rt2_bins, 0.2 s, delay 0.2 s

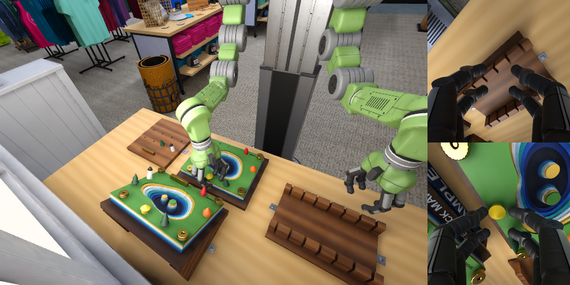R 593 -17 68, 7 16 -98, -92 38 0, 28, tips 19 -22 147, 18 21 146, -18 22 146, -18 -22 146. L 474 391 131, 0 -1 -100, 67 74 -1, 34, tips 18 25 147, 18 -25 147, -18 -24 146, -18 24 146. Base. Camera 873 235 622, -55 -44 -71, -54 83 -10

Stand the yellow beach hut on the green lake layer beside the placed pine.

0 128 127 135 128 128 128 197 128 128 128 128 128 128 128 128 128 128 128 128 128 128 128 128 128 128 188 128 128 128 128 128 128 128 128 128 128 128 128 128 128 128
